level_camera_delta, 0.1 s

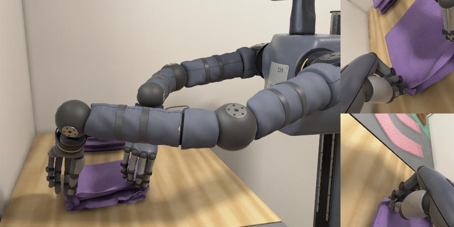R -74 378 879, -21 98 -5, 4 -4 -100, 0, tips 16 38 125, 22 50 126, 5 48 126, -12 47 122, -28 49 109. L -237 377 841, -17 99 -3, 27 1 -96, 0, tips 16 -40 125, 23 -51 126, 7 -48 126, -13 -47 122, -28 -49 109. Base. Camera 1226, 0 23 97, 100 2 0

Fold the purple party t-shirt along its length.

R501508497499500502500t503534483i496480491m500490494r500501500l500500500 L500507497499500501500t504464482i496520491m498510494r500500500l500500500 B500500500
